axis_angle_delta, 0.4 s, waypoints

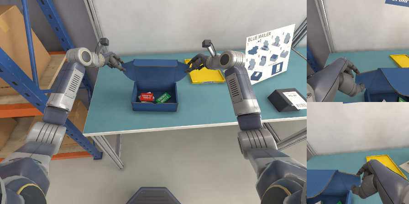R 687 -176 1087, 16 63 -76, 97 -26 -1, 17, tips 15 24 125, 15 70 125, 7 43 74, -10 40 66, -21 40 59. L 696 159 1088, 13 -63 -76, -98 -21 1, 17, tips 15 -24 125, 16 -69 125, 6 -44 74, -10 -41 66, -21 -39 60. Base. Head 0 52. Camera 111 0 1535, 62 0 -79, 0 -100 0

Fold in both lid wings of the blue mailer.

right position: 0.0 0.0 0.1; rotation: -0.45 -0.35 0.82 1.0; gripper: 0.9; thumb: -0.1 0.6 0.0; index: 0.0 -0.6 0.0; middle: 0.0 0.1 0.0; ring: 0.0 0.0 -0.1; little: 0.0 0.0 0.0
left position: 0.0 0.0 0.0; rotation: 0.79 -0.52 -0.31 0.7; gripper: 0.8; thumb: 0.0 -0.7 0.0; index: -0.1 0.4 0.0; middle: 0.0 0.0 0.0; ring: 0.0 0.1 0.0; little: 0.0 0.0 0.0
base: 0.0 0.0 0.0
